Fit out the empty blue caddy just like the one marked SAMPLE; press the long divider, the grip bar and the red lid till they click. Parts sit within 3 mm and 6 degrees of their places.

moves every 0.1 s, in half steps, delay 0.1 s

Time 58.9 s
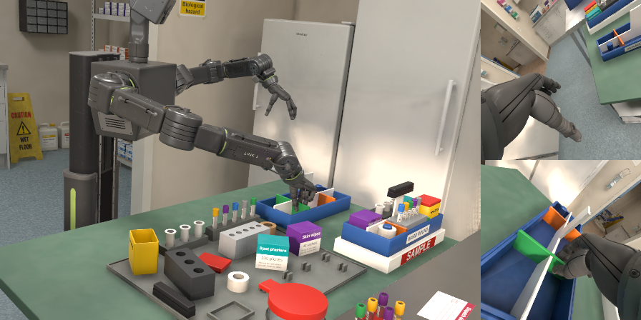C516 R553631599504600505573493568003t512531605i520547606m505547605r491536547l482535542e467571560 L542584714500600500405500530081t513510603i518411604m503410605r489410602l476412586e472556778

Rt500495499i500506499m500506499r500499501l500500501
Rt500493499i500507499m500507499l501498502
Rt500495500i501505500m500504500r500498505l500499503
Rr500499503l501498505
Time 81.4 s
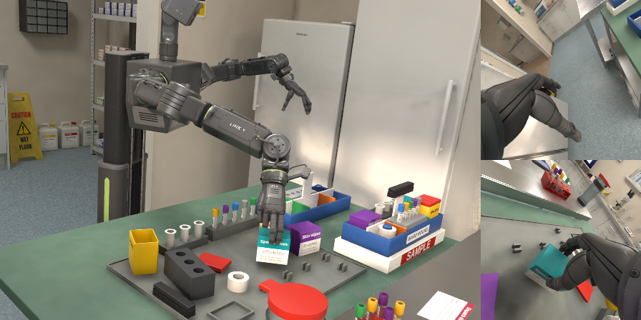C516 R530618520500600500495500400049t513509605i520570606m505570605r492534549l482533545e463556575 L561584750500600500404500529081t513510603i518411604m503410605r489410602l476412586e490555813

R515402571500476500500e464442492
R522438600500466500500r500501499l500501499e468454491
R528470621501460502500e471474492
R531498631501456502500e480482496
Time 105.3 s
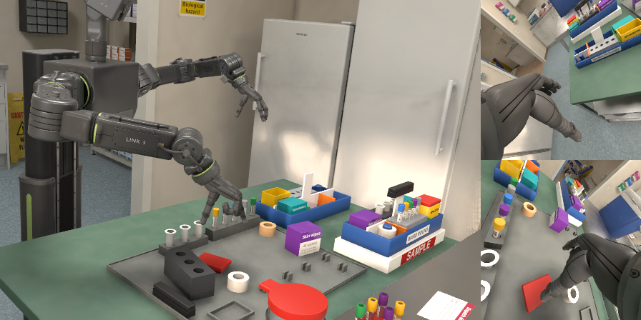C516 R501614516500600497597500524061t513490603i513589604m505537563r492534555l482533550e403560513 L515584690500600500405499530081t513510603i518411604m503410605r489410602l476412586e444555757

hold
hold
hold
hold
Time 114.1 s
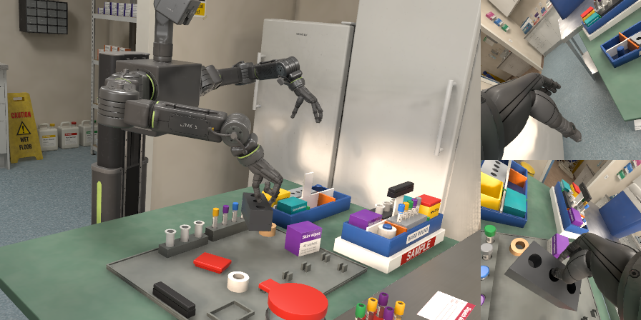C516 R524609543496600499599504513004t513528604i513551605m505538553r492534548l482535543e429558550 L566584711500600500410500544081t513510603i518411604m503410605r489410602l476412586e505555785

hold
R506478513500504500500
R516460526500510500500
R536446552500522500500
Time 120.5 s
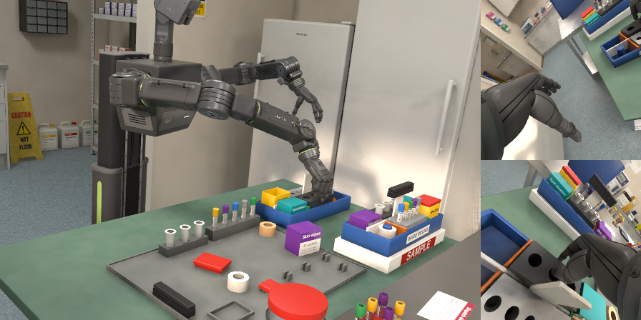C516 R569625607496600503572505431004t513528604i513552605m505538553r491536547l481536542e486556593 L566584712500600500410500544081t513510603i518411604m503410605r489410602l476412586e506555785

R498508499t500499500i500501500
Rt500499500i500501500
Rt500498500i500501500
Rt500498500i500502500
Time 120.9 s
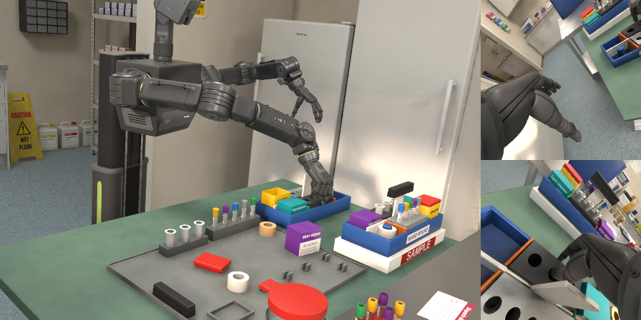C516 R569626607497600503572505431007t513526604i513554605m505538553r491536547l481536542e486557593 L566584712500600500410500544081t513510603i518411604m503410605r489410602l476412586e505555785

Rt500498500i500502500
Rt500498500i500502500
hold
Rt500497500m500499504r500499504l500499503
Rm500500505r500499503l501498504
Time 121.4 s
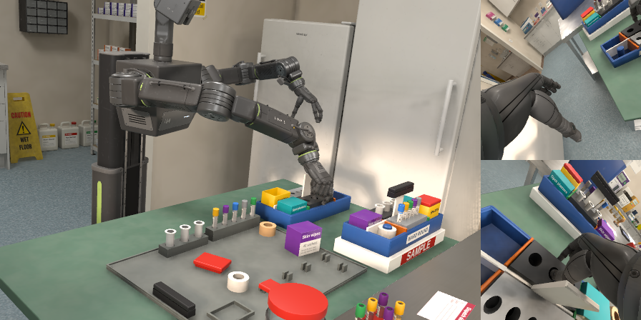C516 R569626607497600503572505431011t513523604i513557605m505538553r491536547l481536543e486557593 L566584712500600500410500544081t513510603i518411604m503410605r489410602l476412586e506555785

R496494501t500496500i500503500m500500505r500498505l501497504
R496472501t500491500i500509500m500501503r500500503l501499503e501480504
R496442499t500486500i500514500m500500502r500501503l500500503
R498406499t500483500i500515500m500499504r500500502
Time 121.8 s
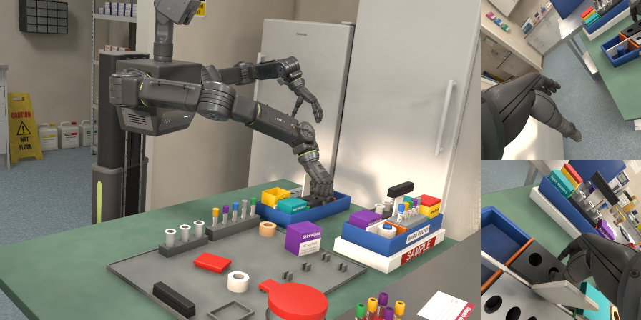C516 R569626607497600503572505431017t513519604i513560605m506538558r491534552l482533547e486556593 L566584712500600500410500544081t513510603i518411604m503410605r489410602l476412586e506555785

R492382494500498500500t500487500r500500502
R477376480500490500500t500494500l500500501
R456388459500480500500r500500501e451430440
R434430434499468498500r500499501e427446409
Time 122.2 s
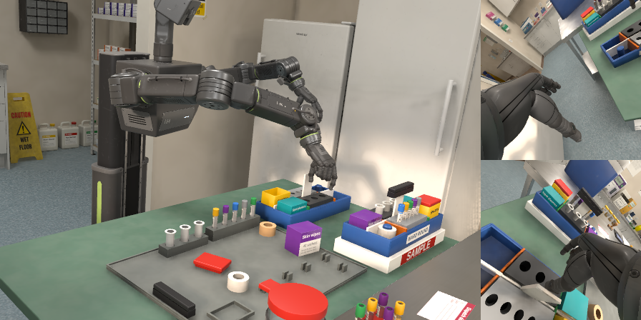C516 R569611606497600503573505431040t513503604i513575605m505536562r491535554l482533549e484548591 L566584712500600500410500544081t513510603i518411604m503410605r489410602l476412586e506555785

R416476415499460498500e409470392
R404518403499454498500e397496385
R399540401499452498500e390514389
R399550401499450498500e384522399
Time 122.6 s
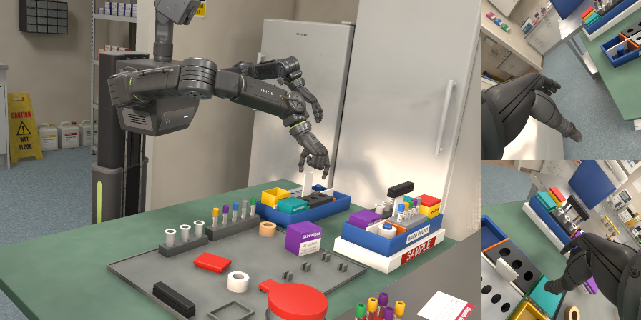C516 R558603595497600502584503446041t513503604i513575605m505536562r491534555l482533550e472541575 L566584712500600500410500544081t513510603i518411604m503410605r489410602l476412586e506555785

R397554401499450498500
R400554403499452498500
R402554404499454498500
R412550414499458496500
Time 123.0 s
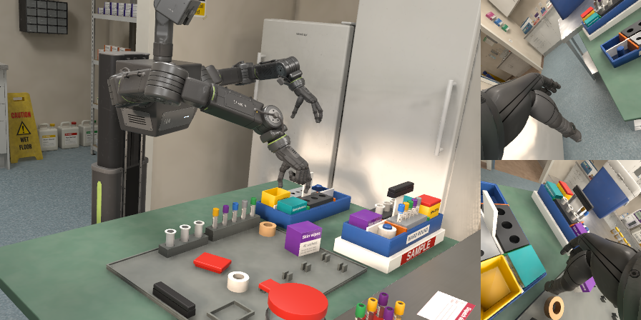C516 R544611579498600501595502469041t513503604i513575605m505536562r491534555l482533550e454545560 L566584712500600500410500544081t513510603i518411604m503410605r489410602l476412586e505555785

R423548423499464498500
R442546444499472498500e443524477
R461544461499480498500
R477532480
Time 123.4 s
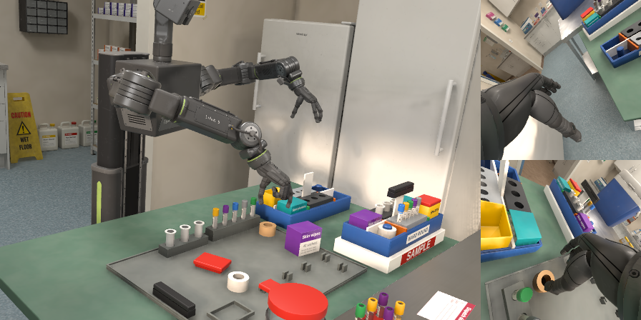C516 R532619567500600500599500489041t513503604i513575605m505536562r491534555l482533550e439550553 L566584711500600500410500544081t513510603i518411604m503410605r489410602l476412586e506555785

hold
hold
R496502499
hold
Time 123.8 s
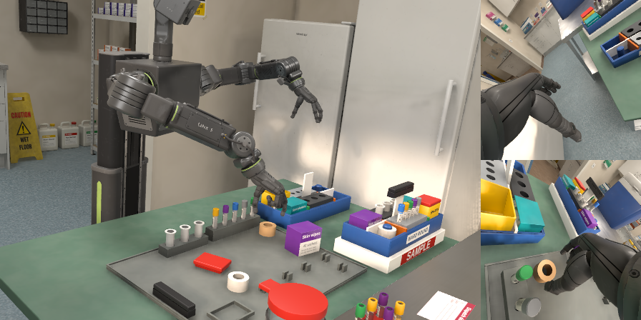C516 R529623564500600500600500494041t513503604i513575605m505536562r491534555l482533550e437552552 L566584712500600500410500544081t513510603i518411604m503410605r489410602l476412586e506555785

hold
hold
hold
R501500502
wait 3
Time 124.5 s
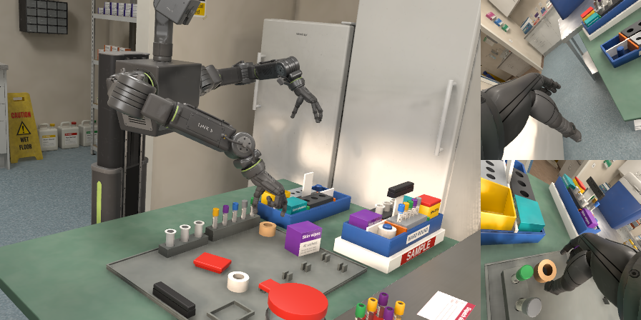C516 R529623564500600500600500494041t513503604i513575605m505536562r491534555l482533550e437552552 L566584712500600500410500544081t513510603i518411604m503410605r489410602l476412586e506555785

hold
R496516501
R498534501
R498546501
R498548501t500503500i500496500
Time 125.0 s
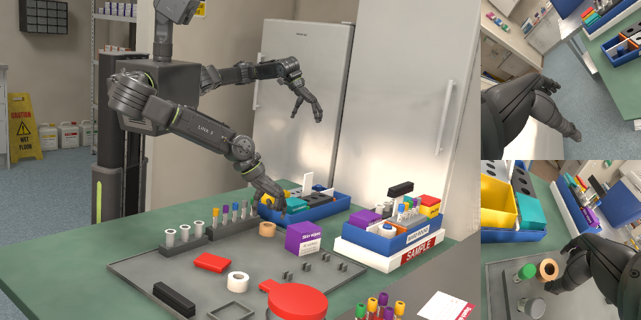C516 R529626565500600500600500494041t513503604i513575605m505536562r491534555l482533550e437553552 L566584712500600500410500544081t513510603i518411604m503410605r489410602l476412586e506555785

R498542501t500505500i500494500
R498532501500500500500t500505500i500493500
Rt500505500i500494500
Rt500504500i500495500
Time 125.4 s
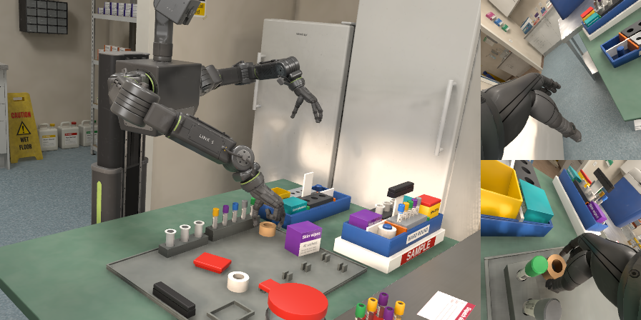C516 R529633565500600500600500494032t513508604i513568605m505536562r491534555l482533550e439556553 L566584712500600500410500544081t513510603i518411604m503410605r489410602l476412586e506555785

Rt500504500i500495500
Rt500504500i500495500
Rt500502500i500499500
Rt501507500i501495500m500500499r500500499l501500499
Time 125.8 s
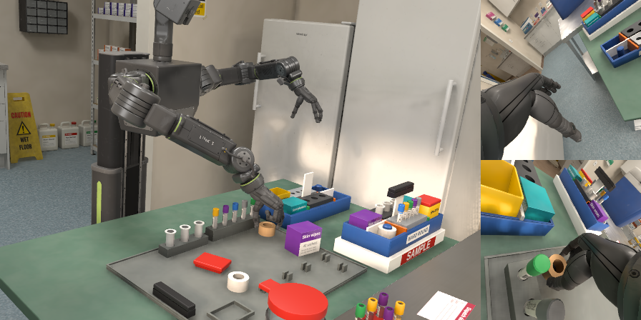C516 R529633564500600500600500494028t512510604i513565605m505536562r491534555l482533550e440556553 L566584712500600500410500544081t513510603i518411604m503410605r489410602l476412586e506555785

Rt501511499i501490499m500500497r500500497l501500498
Rt501512499i501488498
Rt501513499i501487498m500500497l500500498
Rm500500497r500500498l500500498
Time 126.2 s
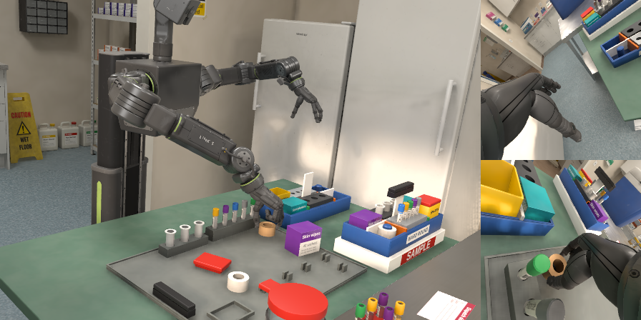C516 R529633564500600500600500494026t513512604i513564605m506537560r491534553l482533548e440556553 L566584712500600500410500544081t513510603i518411604m503410605r489410602l476412586e506555785

Rt500513498r500500498
Rm500500497r500500498l501501498
R498496501
R498472501m500500498r500500498l500500498
R498440501m500500498r500501498l500500498e489468499
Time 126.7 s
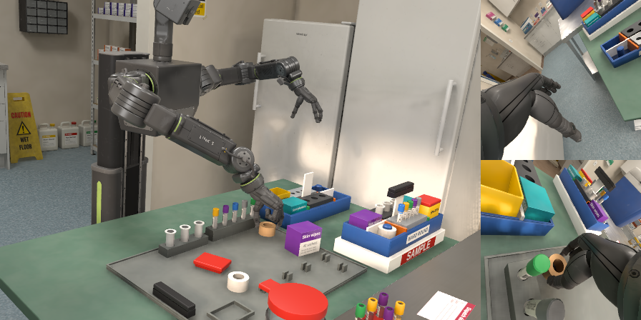C516 R529633564500600500600500494025t513512604i513564605m506537556r492534551l482534545e440556553 L566584712500600500410500544081t513510603i518411604m503410605r489410602l476412586e506555785

R499400502
R500374508
R512364526500498500500m500501499r500501499l500501499
R524370547500494500500e512444513
